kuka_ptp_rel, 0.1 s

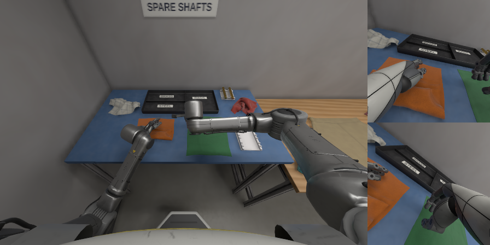R joints 62 35 -80 110 29 -83 93, 627 -26 74, 0 0 -100, 100 -1 0, 26, tips 15 30 134, 25 72 135, 6 72 135, -11 72 132. L joints 8 14 -20 117 15 -71 68, 594 119 33, 13 -68 -73, -93 -35 15, 38, tips 30 -104 102, 29 -155 105, 5 -162 115, -19 -157 105. Torso joints 833. Base. Head 0 48. Camera 134 0 629, 67 0 -75, 0 -100 0

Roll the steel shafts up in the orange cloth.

R: GRIP(26.3)
L: PTP_REL {A1 -0.09, A2 0.00, A3 0.00, A4 -0.07, A5 0.00, A6 0.15, A7 -0.06}
L: GRIP(38.4)
L: SET_middle({middle_x 0.0, middle_y 2.0, middle_z 1.9})
